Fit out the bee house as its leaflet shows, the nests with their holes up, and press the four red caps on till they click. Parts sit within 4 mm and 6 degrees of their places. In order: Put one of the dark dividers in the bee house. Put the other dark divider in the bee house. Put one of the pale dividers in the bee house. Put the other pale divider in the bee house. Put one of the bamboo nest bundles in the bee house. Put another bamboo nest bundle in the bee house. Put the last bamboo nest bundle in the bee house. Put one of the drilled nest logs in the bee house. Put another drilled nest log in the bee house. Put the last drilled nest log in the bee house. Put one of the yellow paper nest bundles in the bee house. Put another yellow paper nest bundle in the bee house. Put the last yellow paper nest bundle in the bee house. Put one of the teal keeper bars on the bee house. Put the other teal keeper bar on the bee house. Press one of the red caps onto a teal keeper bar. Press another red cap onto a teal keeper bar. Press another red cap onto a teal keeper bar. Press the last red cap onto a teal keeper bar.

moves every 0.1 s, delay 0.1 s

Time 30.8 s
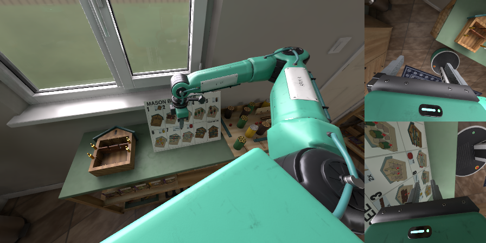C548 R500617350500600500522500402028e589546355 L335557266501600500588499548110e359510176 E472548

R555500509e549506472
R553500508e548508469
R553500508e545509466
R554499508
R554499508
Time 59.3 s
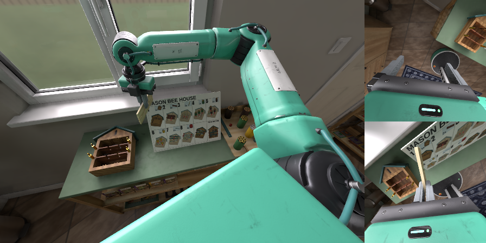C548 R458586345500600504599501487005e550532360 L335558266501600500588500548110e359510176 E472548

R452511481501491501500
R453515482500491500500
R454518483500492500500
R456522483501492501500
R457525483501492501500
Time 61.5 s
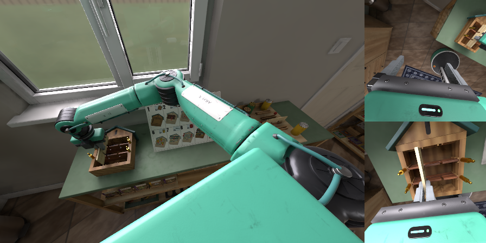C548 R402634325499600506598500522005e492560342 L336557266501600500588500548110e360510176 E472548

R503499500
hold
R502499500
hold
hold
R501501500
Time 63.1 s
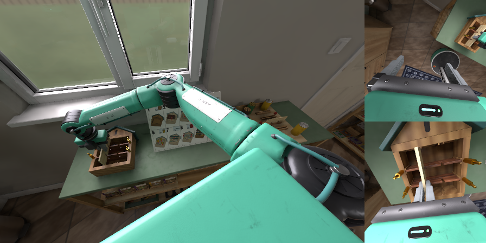C548 R402639325499600502598500521005e492563343 L336557266501600500588500548110e360510176 E472548

R502504500
R502505500
R502505500499500500500
R501505500
R501505500
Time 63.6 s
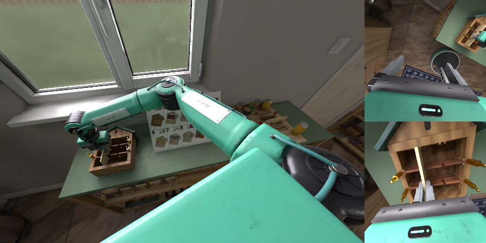C548 R402642325500600500598500522005e492565342 L336557266501600500588500548110e360510176 E472548

R502504500
R502504500
R502504500
R502505499
R502505499
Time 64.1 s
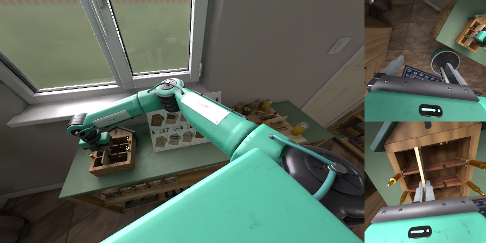C548 R402645325500600500598500522005e492567342 L336557266501600500588500548110e360510176 E472548

R502505500
R502504500
R502504500
R502505500
R502505499
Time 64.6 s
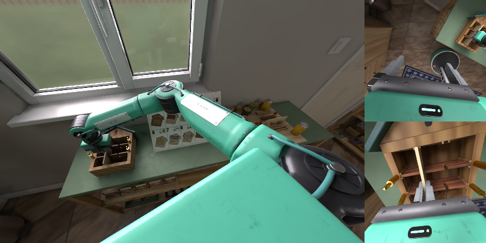C548 R402648325500600500598500522005e492569342 L336557266501600500588500548110e360510176 E472548

R502504499
R502504500
R502505500
R502505500
R502505500
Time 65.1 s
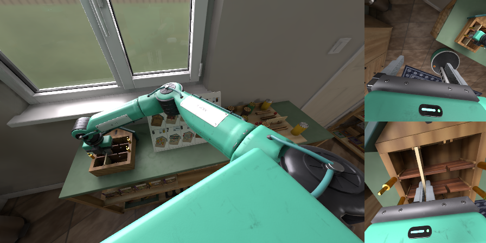C548 R402651325500600500598500522005e491571341 L336557266501600500588500548110e360510176 E472548

R502504499
hold
hold
R501499500
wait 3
R501499499500500500515
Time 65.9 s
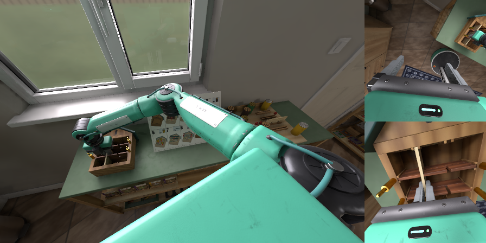C548 R402652325500600500598500522005e491571341 L336557266501600500588500548110e360510176 E472548

hold
hold
hold
hold
R502494500
R503487500
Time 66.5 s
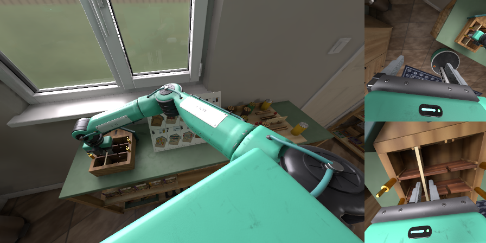C548 R402652325500600500598500522020e491572341 L336557266501600500588500548110e360510176 E472548

R505473500500501500500
R508459501
R516452504500502500500
R525453505500504500500
R533459508500506500500
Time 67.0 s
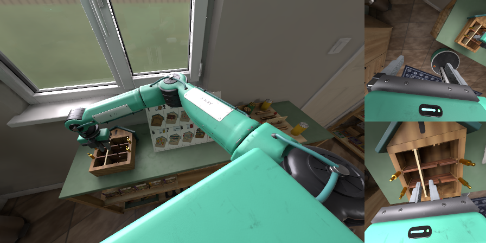C548 R406636326500600500598500520020e496562345 L336557266501600500588499548110e360510176 E472548

R541467510500507500508
R546476511500508500500
R550484512499509499500
R552491512499509499500
R554496513500509500500
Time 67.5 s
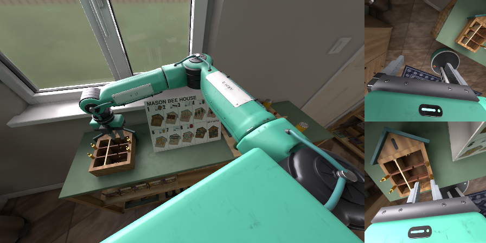C548 R428620332500600500600500506028e517551357 L336557266501600500588499548110e359510176 E472548

R554498513500509500500
R554500513499509499500e550496509
R554501513499510499500e551495506
R553500513500510499500
R554500513500509499500
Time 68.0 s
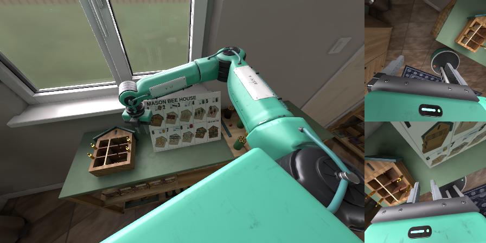C548 R456619339499600500599501488028e546548363 L335557266501600500588499548110e359510176 E472548

R554500513500509500500
R554500513500509500500
R553500512500509499500
R553499512500509499500e552499487
R553499513500509500500
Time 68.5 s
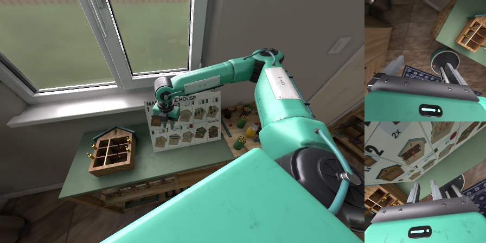C548 R485619346500600500596501471028e577549360 L335557266501600500588500548110e359510176 E472548

R553500513500509500500
R553500512500509499500
R552499513500509499500
R552499513500509500500
R553500513500509500500
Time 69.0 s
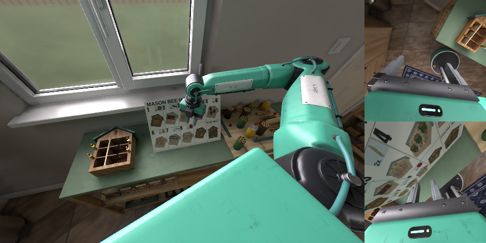C548 R514619354500600500589500455028e606552347 L335558266501600500588500548110e359510176 E472548

R553500512500509499500
R553499512500510499500
R552499512500510500500
R552500512500509500500
R552500513500509499500
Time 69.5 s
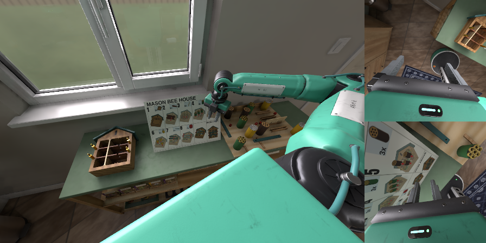C548 R543619361499600500579501439028e630556326 L335558266501600500588500548110e358510176 E472548

R552500513500509499500
R553500512500509500500e520508467
R553500512500509500500e516509469
R552499512500509499500e513509472
R552500512500509499500e511507474
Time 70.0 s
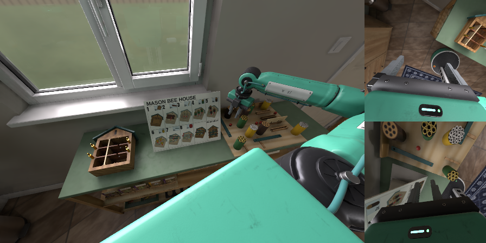C548 R572619368499600500568500427028e642559307 L335557266501600500588500548110e358510176 E472548

R551502512500509499500e509506478
R551503512501509500500
R552503512501509500500
R552503512500509499500
R551504512500509499500e502502493
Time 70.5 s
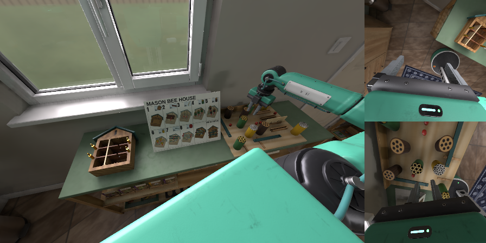C548 R600620376499600500554501416028e647563294 L335557266501600500588500548110e358510176 E472548

R551506512500509499500e502503493
R552507512501509499500e501503496
R551509512501509500500e500501500
R550511512500509500500e499498504
R549514512500509499500e497498510
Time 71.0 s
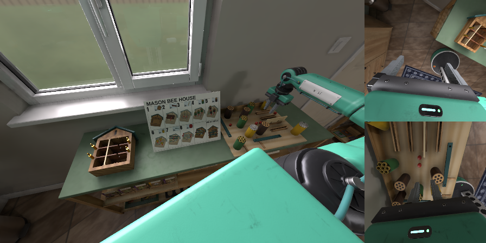C548 R629624383499600500539500408028e648564291 L335557266501600500588500548110e358510177 E472548

R548517512500509499500e496498511
R542523511501507499500e495498515
R536531508501506499500
R524528506501504499500
R512522503501502499500
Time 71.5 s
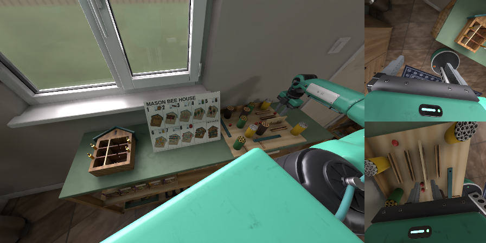C548 R653637389499600500524500403028e645563298 L335558266500600500588500548110e358510176 E472548

R503512501501501500500
hold
hold
hold
hold
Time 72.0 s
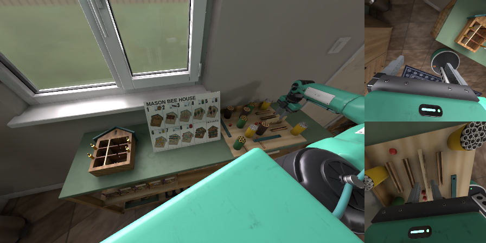C548 R657644390500600500522500402028e644562301 L335558266500600500588500548110e358510176 E472548

R499499499
R498499499
R498499498
hold
hold
hold
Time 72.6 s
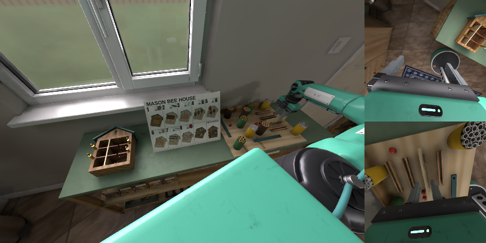C548 R656644390500600500522500402028e645562301 L335558266500600500588500548110e358510176 E472548

R499506499
R499515499
R500520499
R500521499
R500515499
